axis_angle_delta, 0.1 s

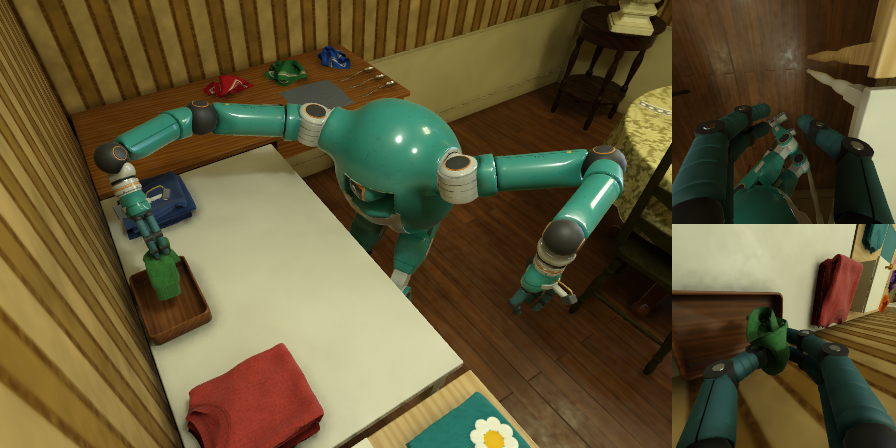R 675 -267 188, 22 60 -77, 25 73 64, 5, tips 0 -17 146, 12 5 147, -12 6 147. L 285 500 102, 0 -1 -100, 85 -52 1, 30, tips 0 24 146, 12 -23 146, -12 -23 147. Base. Camera 1013 462 958, -59 -40 -71, -55 83 -1

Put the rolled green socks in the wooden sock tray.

right position: 1.0 -1.2 -0.4; rotation: 0.35 -0.06 -0.93 5.0; gripper: 0.0; thumb: 0.0 1.8 -0.8; index: 0.0 -1.3 -0.6; middle: 0.0 -1.5 -0.7
left position: 0.0 0.0 0.0; gripper: 3.0; thumb: 0.0 -0.1 -0.1; index: 0.0 0.0 0.0; middle: 0.0 0.0 0.0
base: 0.0 0.0 0.0
